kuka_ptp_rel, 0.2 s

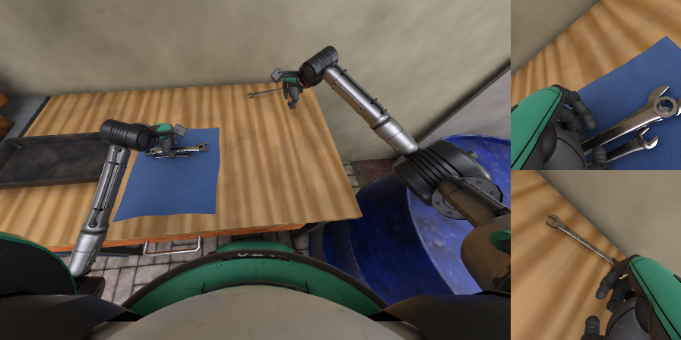R joints 57 26 -49 79 35 -66 25, 643 -122 852, 0 -1 -100, 98 21 0, 12, tips 17 28 107, 18 66 108, 6 43 74, -10 40 66, -22 39 60. L joints 2 25 -2 122 13 -79 23, 462 271 811, -1 -1 -100, -99 -16 1, 11, tips 17 -28 107, 18 -66 108, 7 -43 73, -10 -40 65, -22 -39 58. Torso joints 250. Base. Head 0 54. Camera 121 0 1284, 48 0 -88, 0 -100 0

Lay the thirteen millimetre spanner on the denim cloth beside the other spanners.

R: GRIP(11.5)
L: PTP_REL {A1 0.09, A2 0.02, A3 0.03, A4 0.02, A5 0.06, A6 -0.10, A7 -0.02}
L: GRIP(10.9)
L: SET_middle({middle_x 0.0, middle_y 0.0, middle_z 1.1})
L: SET_ring({ring_x 0.1, ring_y 0.0, ring_z 1.3})
L: SET_little({little_x 0.0, little_y -0.3, little_z 1.1})
